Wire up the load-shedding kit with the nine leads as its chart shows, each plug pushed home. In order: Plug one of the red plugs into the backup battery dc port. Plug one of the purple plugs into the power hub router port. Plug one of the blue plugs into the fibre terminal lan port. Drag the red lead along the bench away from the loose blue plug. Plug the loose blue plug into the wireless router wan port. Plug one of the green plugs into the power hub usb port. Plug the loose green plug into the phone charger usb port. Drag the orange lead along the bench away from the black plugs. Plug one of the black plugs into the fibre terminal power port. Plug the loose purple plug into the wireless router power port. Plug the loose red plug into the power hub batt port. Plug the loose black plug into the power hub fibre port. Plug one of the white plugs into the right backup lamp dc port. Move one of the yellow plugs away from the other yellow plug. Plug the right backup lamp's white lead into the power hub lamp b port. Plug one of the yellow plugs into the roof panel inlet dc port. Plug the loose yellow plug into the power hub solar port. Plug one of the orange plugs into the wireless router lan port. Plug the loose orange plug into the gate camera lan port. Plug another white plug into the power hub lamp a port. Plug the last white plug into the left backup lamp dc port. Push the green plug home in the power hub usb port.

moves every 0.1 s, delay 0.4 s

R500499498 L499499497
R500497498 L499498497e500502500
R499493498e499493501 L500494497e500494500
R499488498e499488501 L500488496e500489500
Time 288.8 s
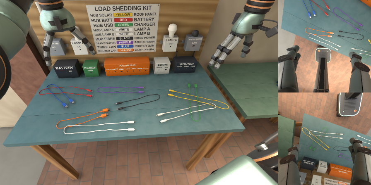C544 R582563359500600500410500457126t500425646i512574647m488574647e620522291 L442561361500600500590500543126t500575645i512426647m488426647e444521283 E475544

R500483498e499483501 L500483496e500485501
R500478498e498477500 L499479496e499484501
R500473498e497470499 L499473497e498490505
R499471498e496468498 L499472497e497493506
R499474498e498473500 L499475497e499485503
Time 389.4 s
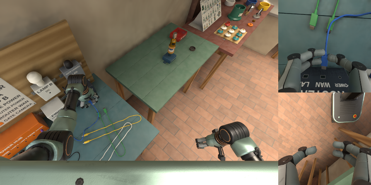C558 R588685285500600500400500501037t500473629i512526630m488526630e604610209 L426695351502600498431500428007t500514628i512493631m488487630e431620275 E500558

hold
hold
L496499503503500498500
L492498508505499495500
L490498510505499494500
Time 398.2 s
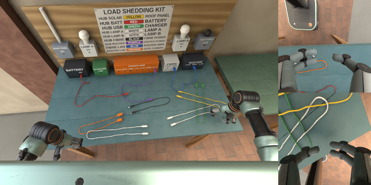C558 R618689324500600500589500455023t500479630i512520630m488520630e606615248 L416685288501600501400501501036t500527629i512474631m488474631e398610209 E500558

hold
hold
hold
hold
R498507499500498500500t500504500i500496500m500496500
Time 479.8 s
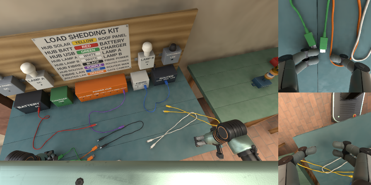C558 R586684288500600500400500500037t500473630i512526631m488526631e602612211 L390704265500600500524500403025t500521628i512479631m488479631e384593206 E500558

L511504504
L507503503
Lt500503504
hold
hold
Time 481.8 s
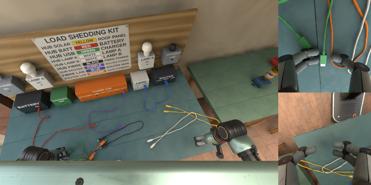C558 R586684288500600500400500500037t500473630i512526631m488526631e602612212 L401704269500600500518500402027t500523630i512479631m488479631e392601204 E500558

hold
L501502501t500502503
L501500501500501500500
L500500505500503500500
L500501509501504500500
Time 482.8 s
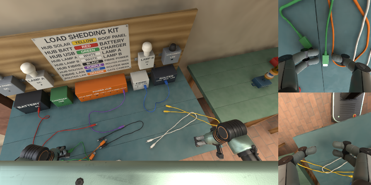C558 R586684288500600501400500500037t500473630i512526631m488526631e601612212 L401703272500600500512500401029t500526631i512479631m488479631e392602206 E500558

L498502511501505500500
L498504506t500496500
L499505501501499500500t500497500
L499505500501498500500t500497500
hold
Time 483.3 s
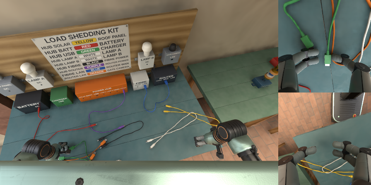C558 R586684288500600500400500500037t500473630i512526631m488526631e602612211 L400703277500600500502500400027t500523631i512479631m488479631e393605209 E500558

Lt500500501
Lt500500502
hold
Lt500500503
Lt500502502i500503500m500504500
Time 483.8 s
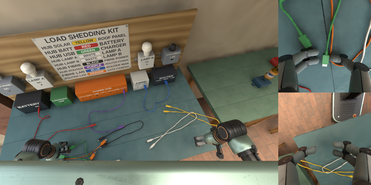C558 R586684288500600501400500500037t500473630i512526631m488526631e601612212 L400704277500600500504500400025t500521628i512479631m488479631e393605209 E500558

Li500505500m500505500
Lt500502501i500505500m500505500
Li500505500m500505500
Li500505500m500505500
Li500505500m500505500
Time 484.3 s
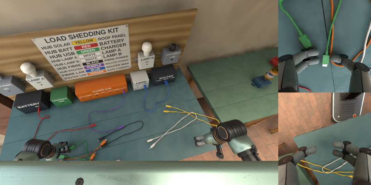C558 R586684288500600500400500500037t500473630i512526631m488526631e601612212 L400704277500600500504500400023t500522628i512481631m488482631e393605209 E500558

Li500505500m500505500
Li500505500m500505500
Li500505500m500505500
Li500505500m500502500
Li500505500m500499500
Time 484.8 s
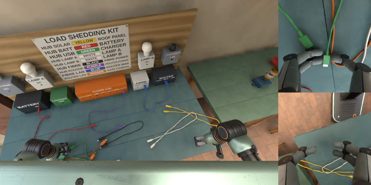C558 R586684288500600500400500500037t500473630i512526631m488526631e601612211 L400704277500600500504500400017t500523627i512489631m488489631e394605209 E500558

Li500505500
Li500505500
Lt500494501i500502499m500503499
Lt500486497i500507495m500510495
Lt500480491i500513490m500516490
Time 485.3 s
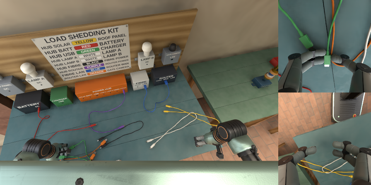C558 R586684288500600500400500500037t500473630i512526631m488526631e601612211 L400704277500600500503500400012t500522627i512496631m488491631e394605209 E500558

L499502502t500478489i500515489m500517489
L500495502i500516489m500518489
L500487503
L502480505500502500500t500479488i500517488m500520488
L506476510500505500500t500479487i500518487m500521487
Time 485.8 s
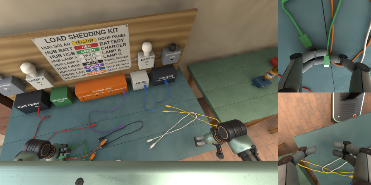C558 R586684288500600501400500500037t500473630i512526631m488526631e601612212 L400704277500600500504500400008t500519628i512497630m488492631e393605209 E500558

L514475519500511500500
L520475530500516500500
L525482538500521500500t500478486i500519486m500522486
L528488544500526500500
L531495546500529500500
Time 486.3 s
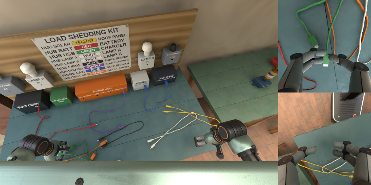C558 R586684288500600500400500500037t500473630i512526631m488526631e602612211 L403694281500600500495500400007t500518629i512497632m488491633e390602210 E500558

L532499548500531500500
L532500548499531500500
L532500548499532500500
L532500548500532500500
L531501547500532500500
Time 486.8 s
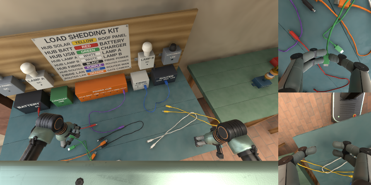C558 R586684288500600500400500500037t500473630i512526631m488526631e602612211 L418689303500600500451500413007t500518629i512497632m488492633e410621224 E500558

L530501549500531500500
L525502547500527500500
L517505545501521500500
L508509542501515500500
L500511535500508500500
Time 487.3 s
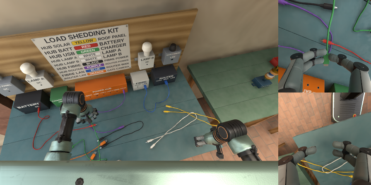C558 R586684288500600500400500500037t500473630i512526631m488526631e601612211 L434690329500600498412500453006t500518629i512497633m488492633e434628250 E500558

L496510528
L496506516501501500500
hold
hold
hold
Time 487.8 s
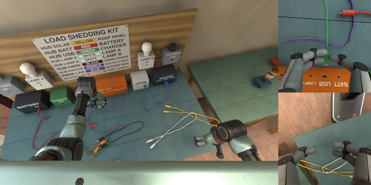C558 R586684288500600500400500500037t500473630i512526631m488526631e601612210 L439694349500600498403499475007t500518629i512497633m488492633e439623272 E500558

hold
hold
hold
hold
hold
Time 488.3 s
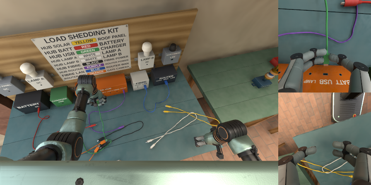C558 R586684288500600500400500500037t500473630i512526631m488526631e602612211 L438695351500600499403500476007t500518630i512497633m488492633e439622273 E500558

L499499499
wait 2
L499499499
hold
L499499499
L498499505500499502500
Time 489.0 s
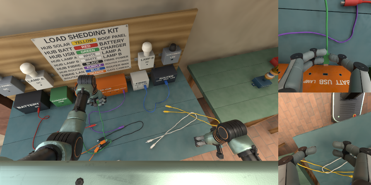C558 R586684288500600500400500500037t500473630i512526631m488526631e602612210 L438695351500600499403500476007t500518630i512497633m488492633e439622273 E500558

L496499511499499505500
L496498515499499506500
L496498514500499504500
L496499510500500502500
L497500504500500501500
L498500502
L498501503
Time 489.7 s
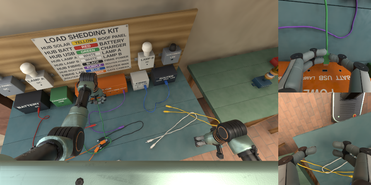C558 R586684288500600500400500500037t500473630i512526631m488526631e602612210 L437695356494600498404493474007t500518630i512497633m488492633e440619280 E500558

L497500505
L497499507501501500500
L496498510501502500500
L494497515501502500500
L493497519501502500500
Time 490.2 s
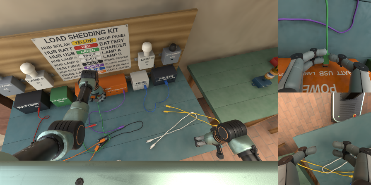C558 R586684288500600500400500500037t500473630i512526631m488526631e601612211 L436695358493600497404492474007t500518630i512497633m488491633e440617283 E500558

L492495522
L492495522
L492495522503501501500t500477485i500521483m500522485
hold
L492494521
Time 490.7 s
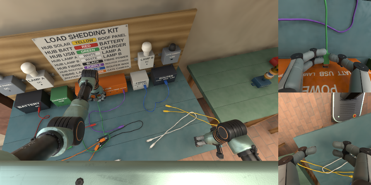C558 R586684289500600501400500500037t500473630i512526631m488526631e601612213 L435696360493600496403492477007t500518630i512496634m488492633e440615288 E500558

hold
hold
L494495515
L496496509
L498498503502501500500
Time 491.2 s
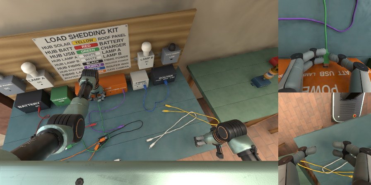C558 R586684289500600501400500500037t500473630i512526631m488526631e600613213 L435696361492600496403492477007t500517630i512495635m488491633e439615289 E500558

L500499497
L501499492
L502499488
L502499490t500480487i500518485m500521486
Lt500482489i500516487m500518488
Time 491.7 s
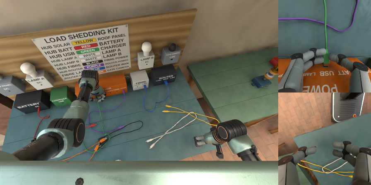C558 R586684288500600500400500500037t500473630i512526631m488526631e601612211 L436696358492600498403492477007t500517630i512495635m488491634e440618282 E500558

hold
L500500499
hold
hold
L498495503499501500500
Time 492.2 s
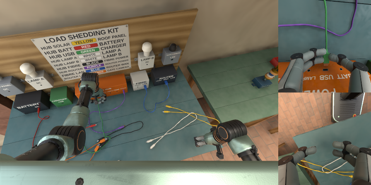C558 R586684288500600500400500500037t500473630i512526631m488526631e602612211 L437696355492600498403492477007t500517630i512496634m488491634e441620278 E500558

L497492507
L497494507
L498499504
L499501503
L499501502
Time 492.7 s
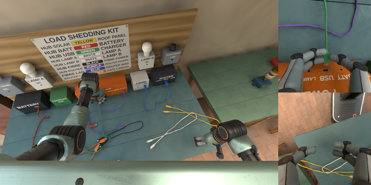C558 R586684288500600500400500500037t500473630i512526631m488526631e602612210 L436695356492600498403492478007t500517630i512496634m488491634e441619280 E500558

L498499503
L498498505t500481488m500519487
L497498509t500479487i500518486m500521486
L496498512t500478484i500520484m500522484
L495497515t500477484m500523484
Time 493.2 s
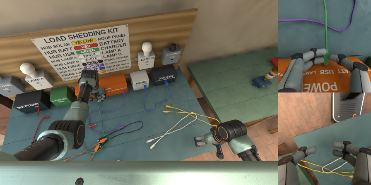C558 R586684288500600500400500500037t500473630i512526631m488526631e601612211 L436695358492600497403492478007t500518630i512496634m488491634e441617283 E500558

L494496518i500521482
hold
L494497516
hold
L495497513502501500500
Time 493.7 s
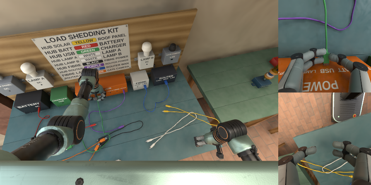C558 R586684289500600501400500500037t500473630i512526631m488526631e601612212 L435695361492600496403491478007t500517630i512496635m488491634e440614289 E500558

hold
hold
L496498509
L498498504
L499499500
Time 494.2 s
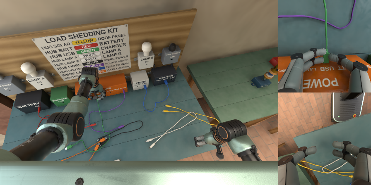C558 R586684289500600501400500500037t500473630i512526631m488526631e601612212 L435694362492600496403492479007t500517630i512496635m488491634e440614290 E500558

L500499496
L500499496
L500499496t500478485i500520484m500522485
Lt500480487i500518485m500520486
Lt500481488i500517486m500519487
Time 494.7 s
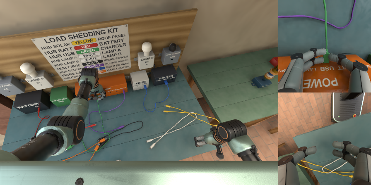C558 R586684288500600500400500500037t500473630i512526631m488526631e601612211 L435694360492600497403492479007t500517630i512496634m488491634e440616284 E500558

Lt500485491i500514490m500515490
L500500497t500495497i500505497m500506497
Lt500501500i500499500m500499500
L500499497t500502500i500498500m500498500
L500497496t500504500i500496500m500497500
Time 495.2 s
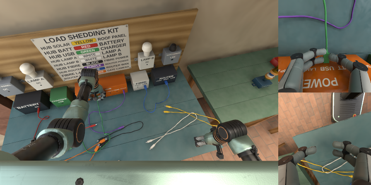C558 R586684287500600500400500500037t500473630i512526631m488526631e602612210 L436694359492600498403492479007t500517631i512496634m488491634e440616283 E500558

L501490494t500505500i500495500m500496499
L503483489t500509499i500483498m500487497
L506482476501500497500t500511499i500482497m500484497
L508486462502499495500t500506499i500485497m500488498
L503490452502498495500t500500501
